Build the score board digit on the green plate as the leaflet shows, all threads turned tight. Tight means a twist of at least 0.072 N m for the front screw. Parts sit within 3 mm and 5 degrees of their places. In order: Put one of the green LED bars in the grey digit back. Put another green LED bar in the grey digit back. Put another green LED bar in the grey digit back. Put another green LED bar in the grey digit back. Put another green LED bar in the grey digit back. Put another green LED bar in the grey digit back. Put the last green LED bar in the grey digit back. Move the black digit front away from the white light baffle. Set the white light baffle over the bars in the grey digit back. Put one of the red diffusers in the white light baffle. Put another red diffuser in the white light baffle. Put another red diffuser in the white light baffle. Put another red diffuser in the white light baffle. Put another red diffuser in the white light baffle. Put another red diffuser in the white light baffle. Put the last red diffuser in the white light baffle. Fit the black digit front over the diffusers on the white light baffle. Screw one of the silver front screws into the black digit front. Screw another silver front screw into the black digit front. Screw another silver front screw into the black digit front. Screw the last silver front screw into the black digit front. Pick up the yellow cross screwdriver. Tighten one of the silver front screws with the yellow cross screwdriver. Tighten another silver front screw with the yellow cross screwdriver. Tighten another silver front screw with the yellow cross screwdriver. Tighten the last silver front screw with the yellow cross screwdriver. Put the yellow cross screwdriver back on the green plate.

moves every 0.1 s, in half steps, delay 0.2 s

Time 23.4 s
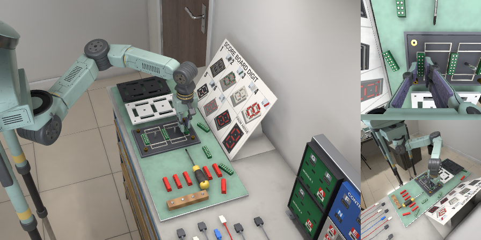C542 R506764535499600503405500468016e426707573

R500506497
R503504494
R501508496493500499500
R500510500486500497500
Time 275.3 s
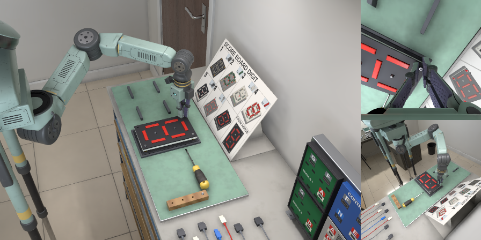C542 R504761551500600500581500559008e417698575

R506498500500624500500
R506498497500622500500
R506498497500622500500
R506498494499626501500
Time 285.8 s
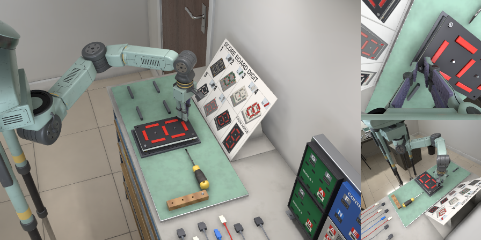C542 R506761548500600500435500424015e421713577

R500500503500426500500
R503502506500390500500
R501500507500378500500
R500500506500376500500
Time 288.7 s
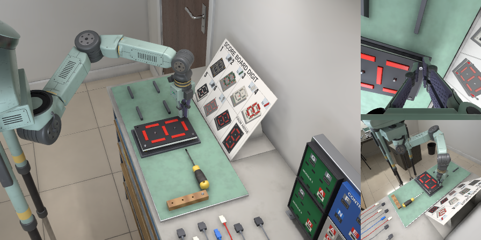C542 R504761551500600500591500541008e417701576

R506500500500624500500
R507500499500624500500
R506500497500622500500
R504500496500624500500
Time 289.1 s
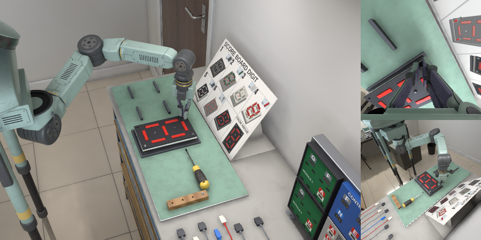C542 R506761551500600500588500453008e419706577

R503500494500626500500
R503500494500622500500e510524502
R501500493500624500500
R500500494500624500500
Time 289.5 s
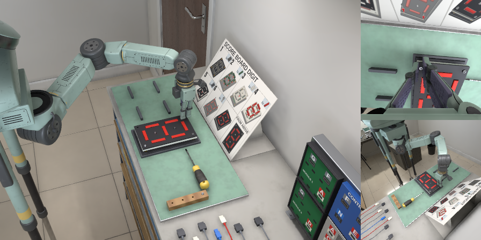C542 R506762550500600500519500402008e421710577

R499500493500622500500
R497500494500598500510
R500500497500550500507
hold
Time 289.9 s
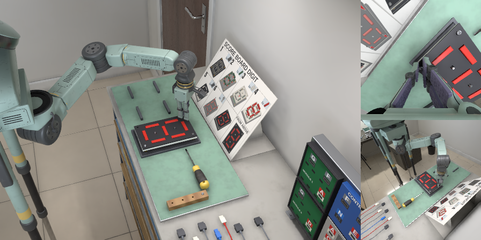C542 R506761549500600500441500420009e421713577

R500500500
R499500501500472500500
R501498504500424500500
R503498506500390500500
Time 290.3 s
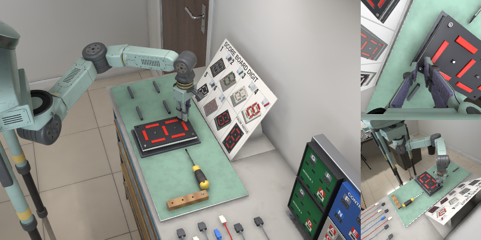C542 R506761548500600500441500420015e421713577

R501500507500378500500
R499502507500378500500
R499500507499378499500e493490501
R497498506499376499500
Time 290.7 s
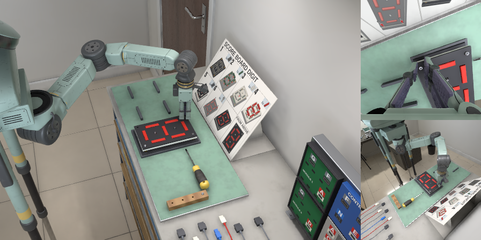C542 R506761550500600500519500402015e421709577

R496500504500374500500
R496500504500374500500
R494500503500374500500
R493500501500376500500
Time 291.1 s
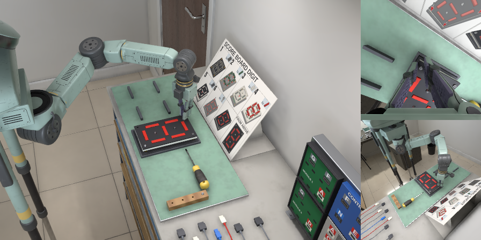C542 R506761551500600500589500454015e419706577

R493500499500376500500
R493500499500378500500
R494500497500376500500e494478494
R496500499500400500500
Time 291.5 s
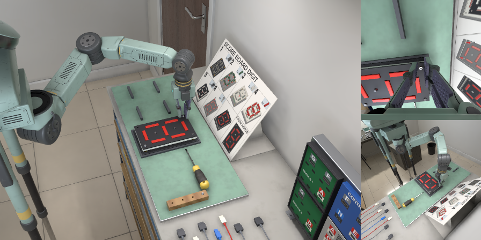C542 R504761551500600500592500540015e417700576

R499500499500452500500
hold
hold
R500500500500500500500
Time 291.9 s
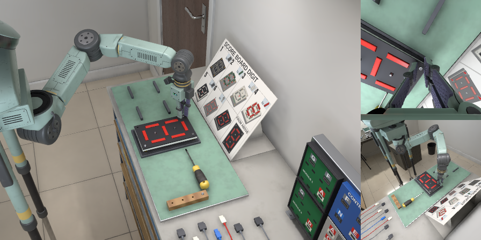C542 R504761551500600500565500576015e417698575

hold
hold
R500500500500500500485
hold
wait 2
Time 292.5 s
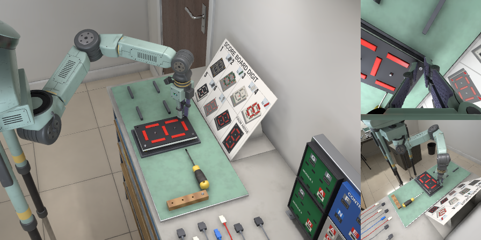C542 R504761551500600500565500576010e417698575

hold
hold
R501500501500528500500
R503500503500574500500
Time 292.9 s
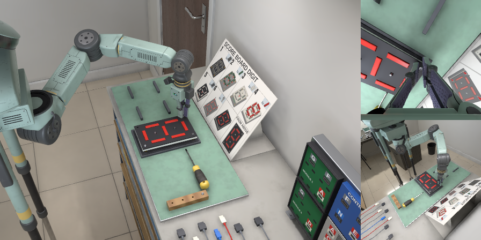C542 R504761551500600500565500576008e417698575

R506500503500608500500
R507500501500620500500
R506500500500624500500
R507500499500624500500
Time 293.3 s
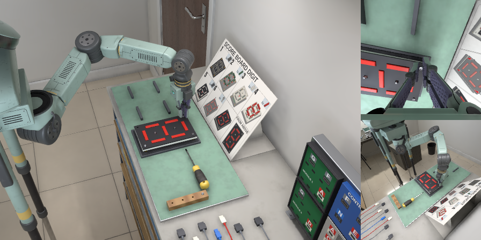C542 R504761551500600500595500530008e418702576

R506500497500624500500
R507500496500626500500
R506500494499626501500
R504500493499626501500e508528503
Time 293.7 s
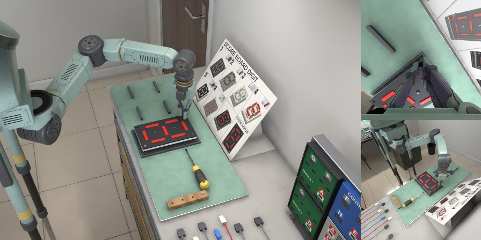C542 R506762551500600500583500444008e419707577

R501500493500622500500
R501500493499622499500
R499500493500626500500
R499500493500624500500
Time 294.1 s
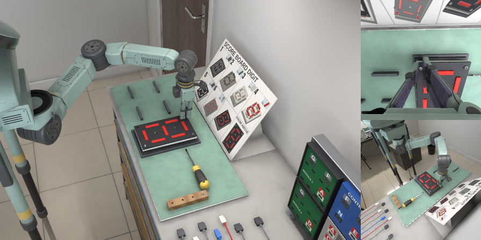C542 R506762550500600501508501400008e421711577

R497500494499596501510
R497498497499552501507
hold
hold
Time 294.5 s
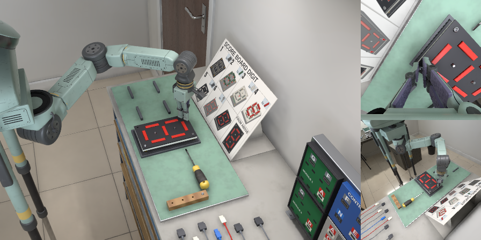C542 R506761548500600500436500423010e422713577

R501500501500472500500
R504500504500424500500
R503500506500390500500
R501500507500378500500
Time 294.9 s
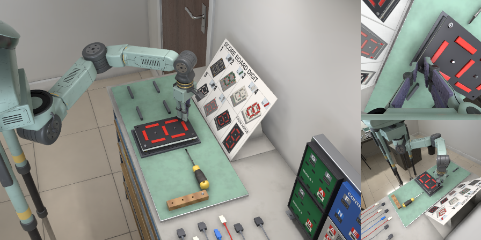C542 R506761549500600500446500416015e422712577

R499500507500374500500e494490500
R499500507500374500500
R497500506500378500500
R496500507501376499500
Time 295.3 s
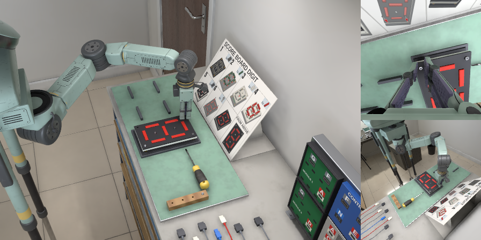C542 R506761550500600500530500405015e421710577

R493500504501374499500
R493500501500376500500
R496500501500402500500
R499500501500450500500
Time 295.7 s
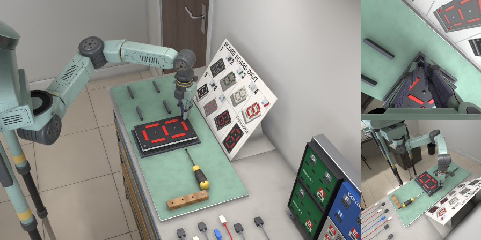C542 R505761551500600500593500464015e418705576

hold
hold
R500500500
R500500500500500500485
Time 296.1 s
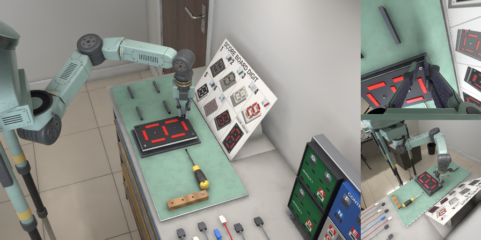C542 R505761551500600500600500497015e418703576

hold
R500502500
hold
hold
hold
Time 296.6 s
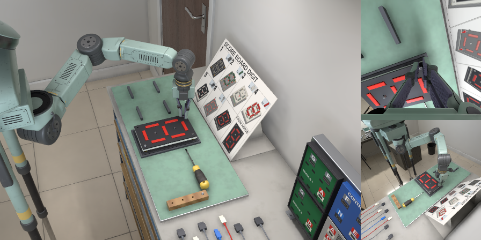C542 R505761551500600500600500497008e418703576

R501502499500528500500
R504502499500576500500
R506502497500610500500
R506502497500620500500
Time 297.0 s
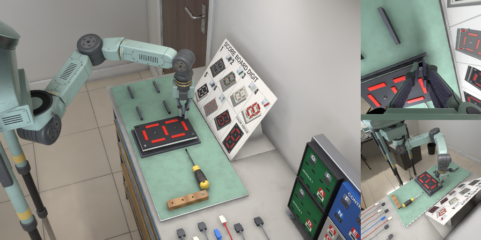C542 R505761551500600500598500482008e419705576

R504500496500624500500
R504500493500628500500e508526503
R501500493500626500500e508526503
R501500493500622500500
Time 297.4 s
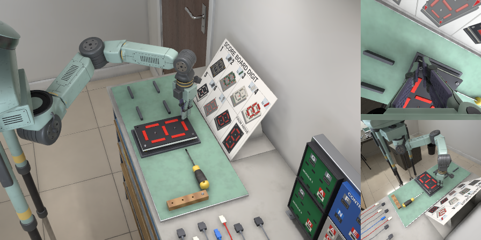C542 R506761550500600500550500413008e420709577

R499500493500624500500
R499500493500626500500
R497500494499600501500
R500500497499550501500
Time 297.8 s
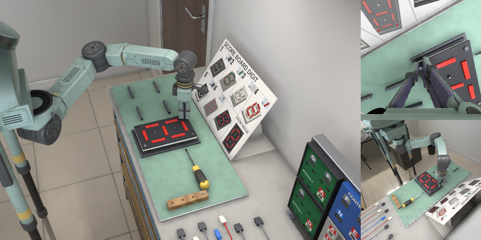C542 R506761549500600500464501407008e421713577

hold
R500500500500502500500
hold
hold
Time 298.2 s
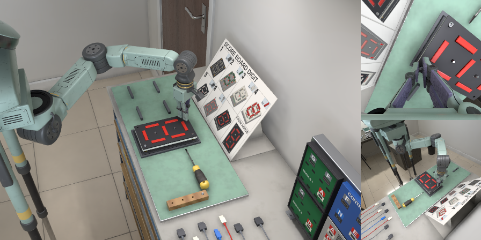C542 R506761548500600500435500424008e421714577

R500500500500500500510
R500500500500500500507
hold
hold
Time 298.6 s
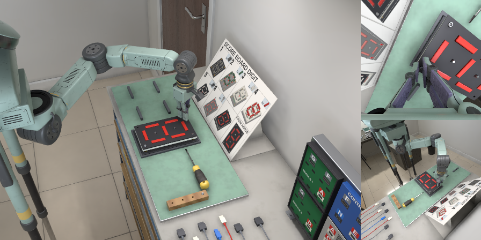C542 R506761548500600500435500424011e421714577

R501492499
R500478497
R502468484500496500500
R503464460500490500500
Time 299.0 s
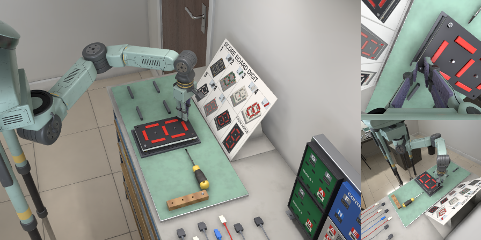C542 R506760548500600500435500424015e422713577

R509472429500484500500
R511488400500476500500
R514498383500472500500
R516500379500470500500
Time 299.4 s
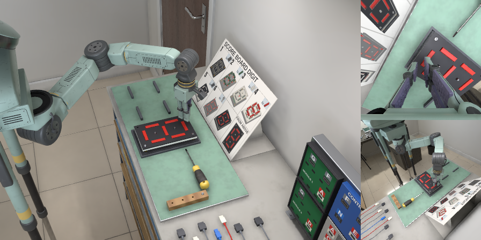C542 R508754535500600500444500417015e427708573

R514500374500470500500
R514500380500470500500
R514500380500470500500e562496443
R514500377499470499500e560496438
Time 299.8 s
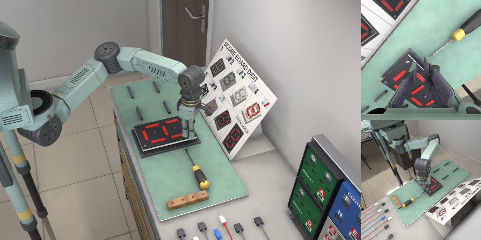C542 R511754509500600501464500407015e440705563

R514500377499470499500
R514500380499470499500
R516500381499472499500
R514500380500472500500
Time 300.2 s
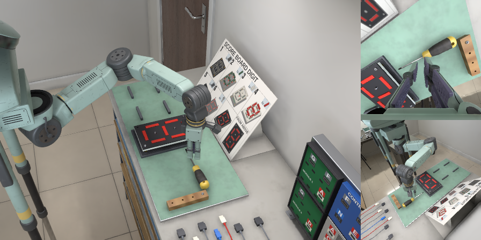C542 R514754483500600500485500401015e452703548

R513504387500472500500
R511510403499476499500
R509518432499484499500
R505526465499492499500
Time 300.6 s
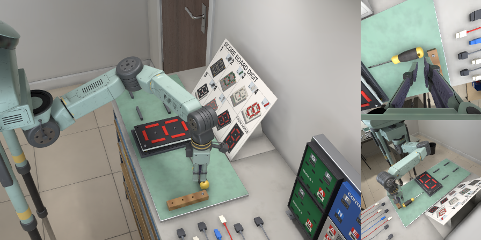C542 R516755460500600501504501400015e461702531

R502524490
R500516500
R500510500
hold
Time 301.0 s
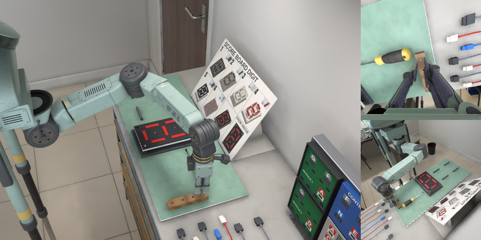C542 R517760455500600500508500400015e463704528

R500502500
hold
hold
R501510501500498500500
R503520503
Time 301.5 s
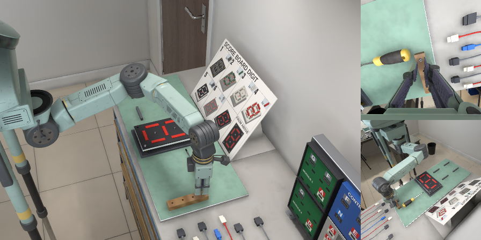C542 R517760455500600500508500400015e463704528

R501522501
R500516500
R500512500
R501510501
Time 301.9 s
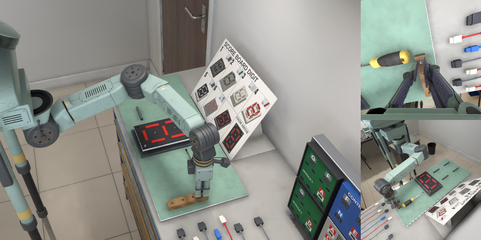C542 R517764455500600500508500400015e464706528

hold
hold
R500500500500500500485
hold
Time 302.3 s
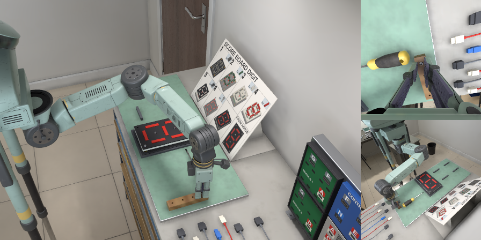C542 R517765456500600500508500400015e464706528

hold
hold
hold
hold
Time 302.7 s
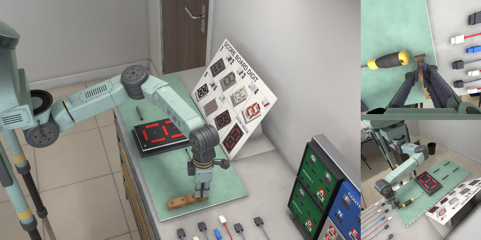C542 R517765456500600500508500400008e464706528

hold
hold
R500486500
R500470500
R500450500
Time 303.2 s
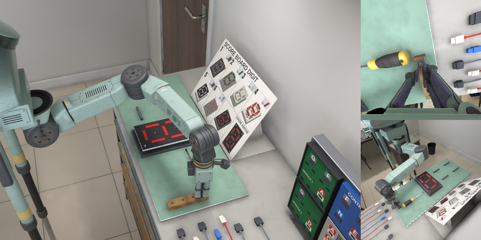C542 R517765456500600500508500400008e464706528

R499442501
R489446514500490500500
R474460534500474500500
R454478565500450500500
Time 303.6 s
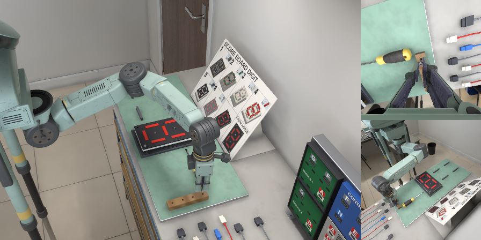C542 R517755456500600500509500400008e462701528

R438494588500432503500
R427500600500422503500e434492601
R424500605500418503500e429510605
R424502605500420503500e420504598
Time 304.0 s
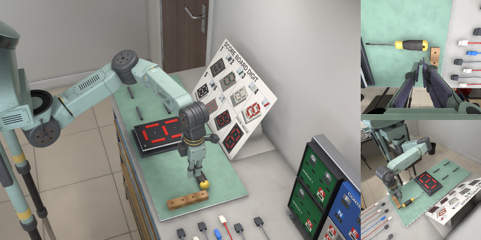C542 R507751470501600500546500411008e451696546

R424502602500420503500e407488588
R422502604501418501500e403502584
R422500607501416501500e397514581
R422500607499416501500e386508572
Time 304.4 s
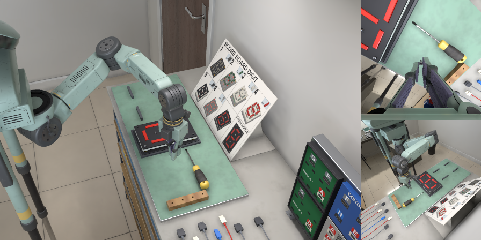C542 R491751492501600500587499451008e432696565

R424500605499418501500e375492558
R424500605500418503500e368486545
R427502602500420503500e369488532
R434504593500428503500e380492523
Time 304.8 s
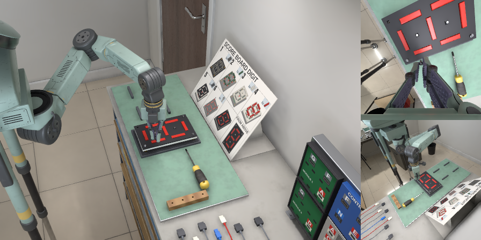C542 R475751514501600500600499509008e406696578

R442506579501438501500e397494511
R463516548501462501500
R484526521501484501500
R497524506
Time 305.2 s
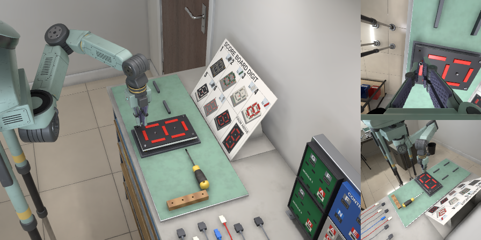C542 R461752532501600500583500555008e385695581

R501514501500498500500
R501506501
R500504500
hold
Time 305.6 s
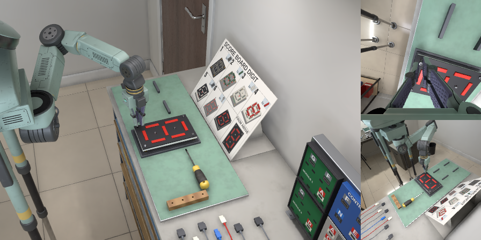C542 R460756533500600500581500558008e384696582

hold
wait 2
R500502497
R500504497
R501504499
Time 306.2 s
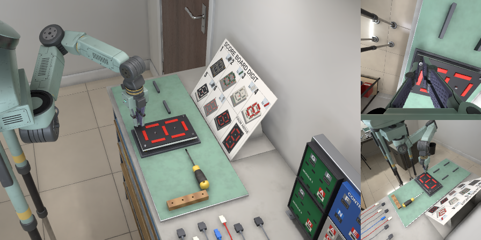C542 R460756533500600500581500558008e384696582

R500504500
R500506500
hold
hold
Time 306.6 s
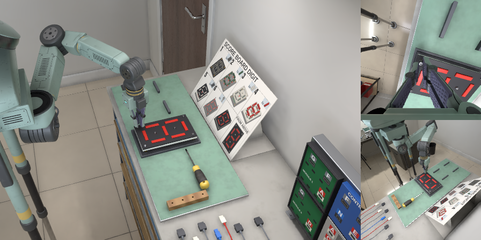C542 R461757533500600500581500558008e385697582

hold
R500506500
R500512500
R500514500
R500512500
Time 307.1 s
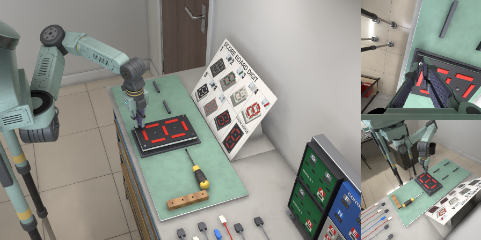C542 R461758533500600500581500558008e385697582

R500508500
R500504500500508500500
R497502500500550500500
R496502499500594500500e505544514
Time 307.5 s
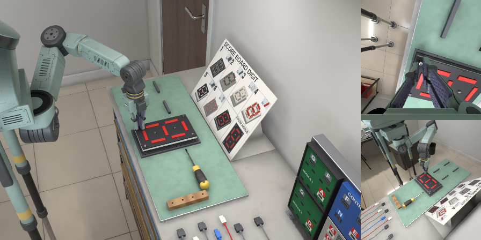C542 R461760533500600500581500558008e385698582

R493502499500616500500
R494502500500622500500
R493502501500620500500e507556513
R494502503500622500500
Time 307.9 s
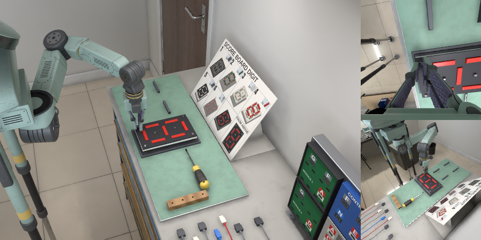C542 R460760533500600500600500497008e386707585

R494502503499622501500e499520504
R496502504501624501500
R497502506501622501500e494496500
R497502506500620500500e493496499
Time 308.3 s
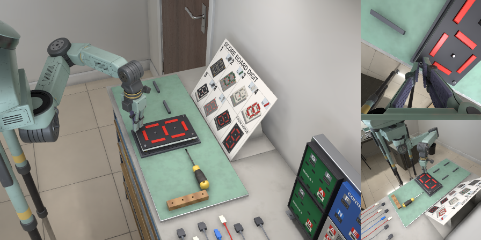C542 R459761533500600500561500421008e387713587

R499502507499620501500e494500500
R500502506500622500500e497502500
R503502506501620501500e504508501
R503502506500624500500e499496499
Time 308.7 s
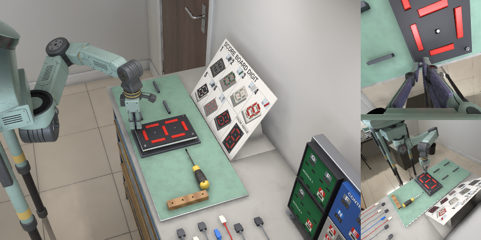C542 R458761535500600500479500402008e385713587

R504502504500622500500
R504500504500622500500e501496499
R504500501501620501500e506498500
R506500500500618500500e504494499
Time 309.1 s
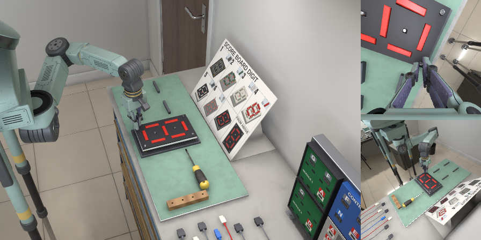C542 R459761536500600500411500455008e386714587

R506500500500620500500e503498500
R504500499500620500500e507500499
R504500496500622500500e507496499
R504500496500622500500
